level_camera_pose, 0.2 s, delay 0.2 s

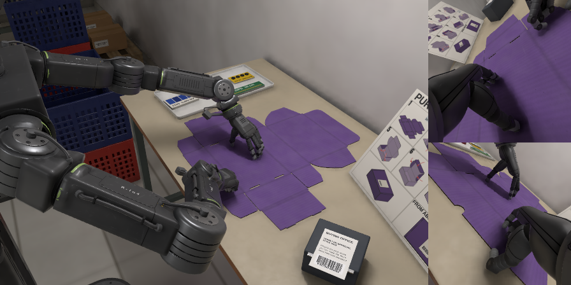R -4 800 824, -3 98 20, 66 -13 74, 29, tips 13 10 91, 13 68 91, 5 36 62, -8 33 56, -18 33 50. L 70 789 998, 3 100 -1, -72 3 69, 81, tips 13 10 103, 18 -89 104, 3 -89 105, -11 -90 102, -24 -88 86. Base. Camera 802, -2 60 80, 100 3 0
R499700456497598520566487574029t500500500i500500500m500500500r500500500l500500500 L518697500503600499428503569081t500500500i500500500m500500500r500500500l500500500 B500500500

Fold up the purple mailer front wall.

R500701457497598521566486574028t498502500 L517700499501600499428502569072t506497501m502517502
